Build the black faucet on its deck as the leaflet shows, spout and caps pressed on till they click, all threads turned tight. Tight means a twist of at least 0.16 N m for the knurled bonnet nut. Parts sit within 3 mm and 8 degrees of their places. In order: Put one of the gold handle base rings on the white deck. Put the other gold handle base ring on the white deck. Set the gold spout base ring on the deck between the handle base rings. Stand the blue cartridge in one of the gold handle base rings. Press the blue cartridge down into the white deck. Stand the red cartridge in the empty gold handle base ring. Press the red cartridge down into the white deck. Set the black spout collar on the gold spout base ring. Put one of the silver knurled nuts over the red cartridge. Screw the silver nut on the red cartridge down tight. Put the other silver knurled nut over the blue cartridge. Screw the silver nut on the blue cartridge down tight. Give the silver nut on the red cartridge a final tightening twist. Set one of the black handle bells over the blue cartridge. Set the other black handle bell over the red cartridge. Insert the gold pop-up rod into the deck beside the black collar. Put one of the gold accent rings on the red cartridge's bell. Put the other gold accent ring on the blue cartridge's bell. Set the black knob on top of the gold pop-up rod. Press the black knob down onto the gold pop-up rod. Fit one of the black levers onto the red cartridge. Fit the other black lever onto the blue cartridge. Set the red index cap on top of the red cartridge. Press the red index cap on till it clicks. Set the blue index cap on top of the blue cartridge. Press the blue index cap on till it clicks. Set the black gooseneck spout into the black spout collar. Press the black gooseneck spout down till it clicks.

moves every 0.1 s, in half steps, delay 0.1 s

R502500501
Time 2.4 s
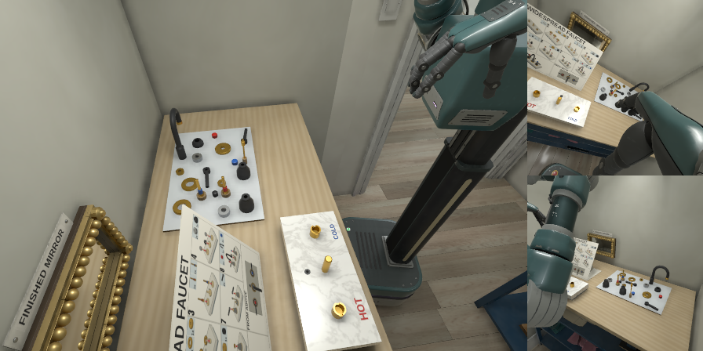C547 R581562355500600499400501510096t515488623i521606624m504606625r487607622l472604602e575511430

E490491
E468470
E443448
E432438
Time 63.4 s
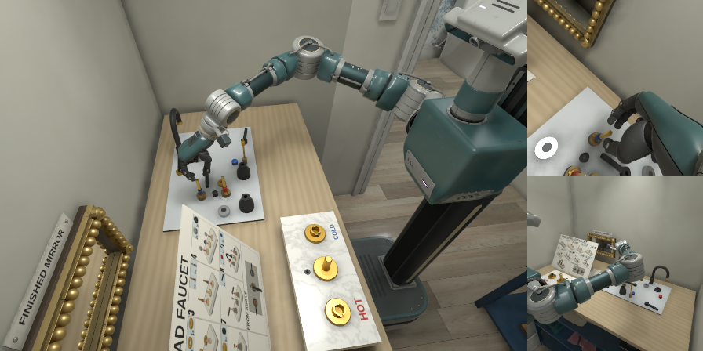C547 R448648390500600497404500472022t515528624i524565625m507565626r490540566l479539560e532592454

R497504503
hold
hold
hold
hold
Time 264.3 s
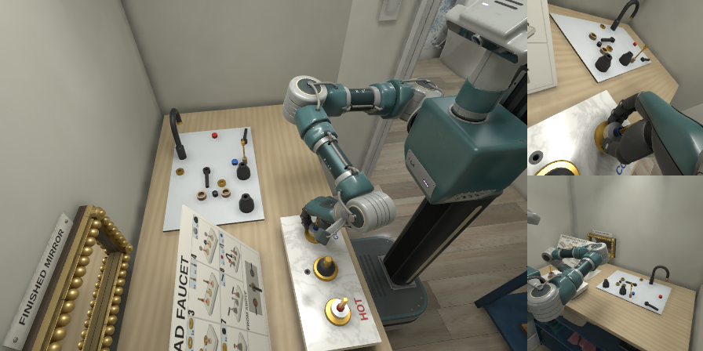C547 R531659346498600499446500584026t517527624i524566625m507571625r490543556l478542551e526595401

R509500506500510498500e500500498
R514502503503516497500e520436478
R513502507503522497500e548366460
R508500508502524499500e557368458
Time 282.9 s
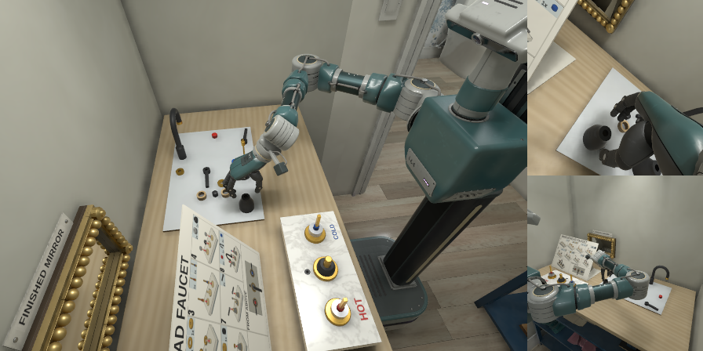C547 R483658380499600499401499486055t515511625i524582625m506582625r490541566l479540559e535608463

hold
R502500499
R502514499
R502530499
R500540498
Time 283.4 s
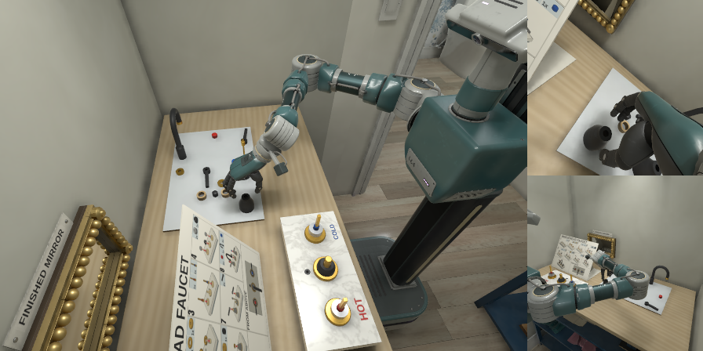C547 R483659380498600499401498486055t515511625i524582625m506582625r490541566l479540559e535609463

R500542498
R502542499
R502540499
R502532499
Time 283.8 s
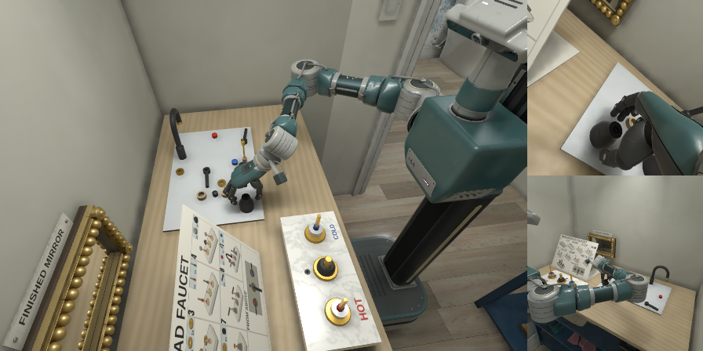C547 R483667380499600500401499486055t515511625i524582625m506582625r490541566l479540559e535613462

R502522499e500504500
R502510499
hold
hold
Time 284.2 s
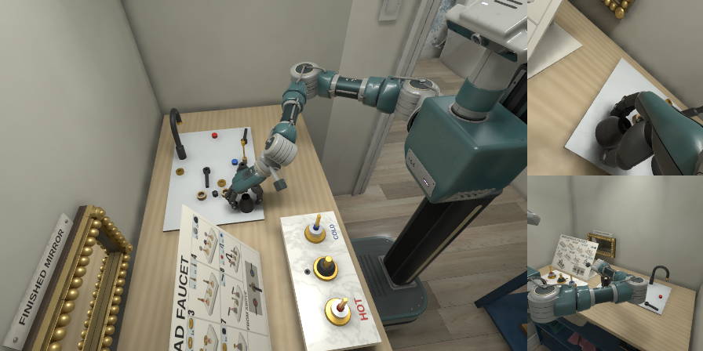C547 R483672380499600500401498486055t515511625i524582625m506582625r490541566l479540559e535615462

Rt500502500i500497500m500498501
Rt500504500i500495500m500496501
Ri500495500m500495500
Rt500504500i500495500m500495500
Rt500504500i500495500m500494500
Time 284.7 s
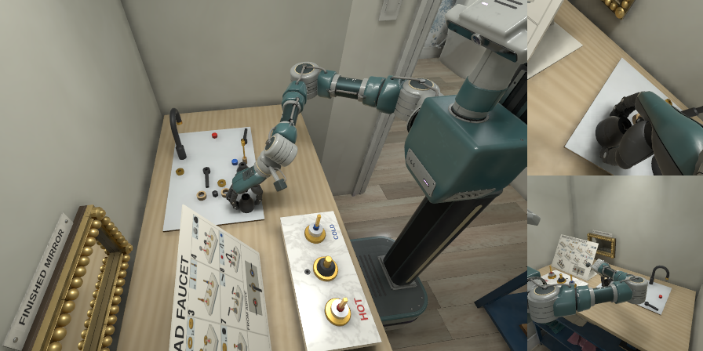C547 R483672380499600500401498486048t515515625i524577625m506577625r490541566l479540559e535615462

Rt500504500i500495500m500495500
Rt500500499i500499500m500498500
Rt501505499i500499499m500499499r500500499
Rt501510498i499497499m500497498r500500497l500500498
Rm500497499
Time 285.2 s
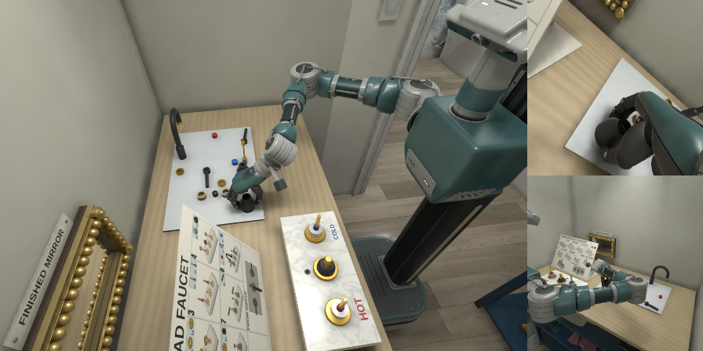C547 R483672380499600500401498486044t515516624i524574625m506574626r490541566l479540559e535615462

Ri499495500m500496499r500500497l501500497
Rt500508499r500500497
Rm500495499l501500498
Rr500500497l500500498
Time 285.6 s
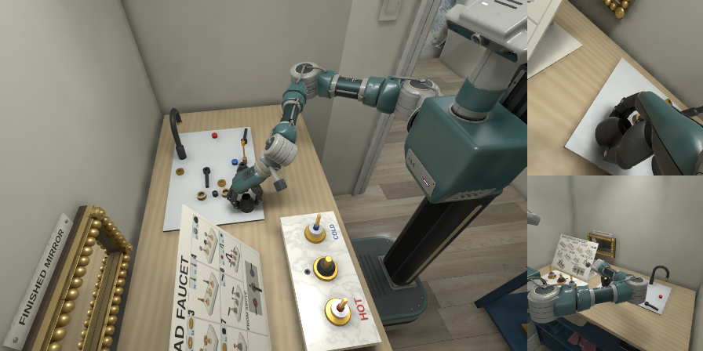C547 R483672380499600500401498486042t515517624i523574626m506574625r490541562l479540556e535615462

hold
R502498499r500500497l500500498
R505484497
R510466492i500496499r500501497l500501498
R527446480
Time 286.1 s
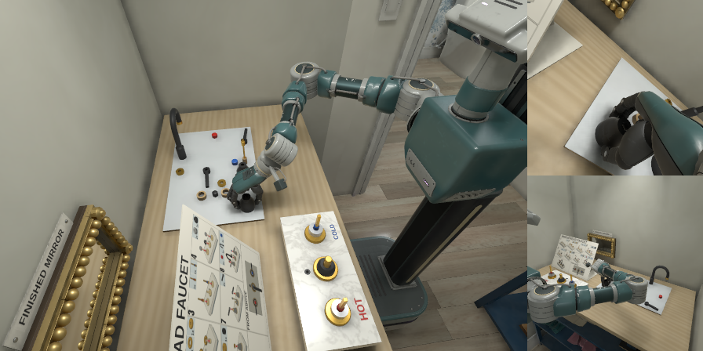C547 R484672380499600500401499486042t515517624i523574626m506574625r491540559l479540553e535615462

R547434468
R561426459r499501499l500501499
R566426454
R569428452e484458465
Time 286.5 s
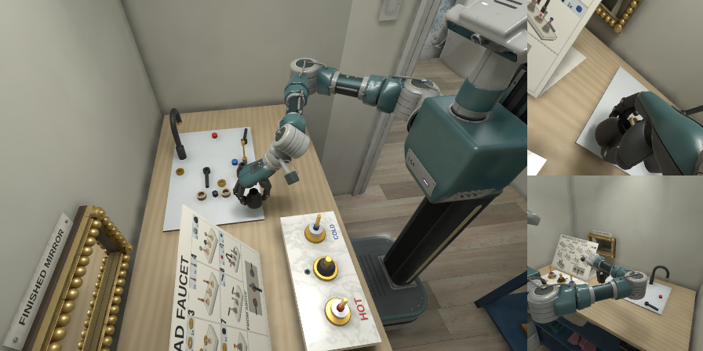C547 R491659374498600499401498486042t515517624i524574625m506574625r490542557l479541552e533610460

R571432451e482456455
R574432449e482456453
R575434450e484458447
R574434449e485458441
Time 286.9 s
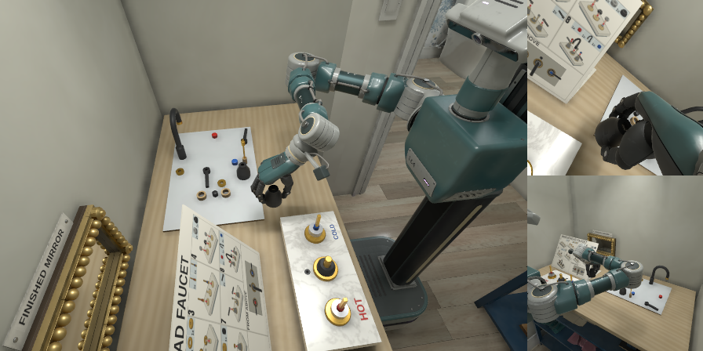C547 R506645365498600499401498486042t515517624i524574625m506574625r490542556l478542551e529601451

R574436449e487458433
R574444449e491452432
R569454452e502434441
R551474465e506444456
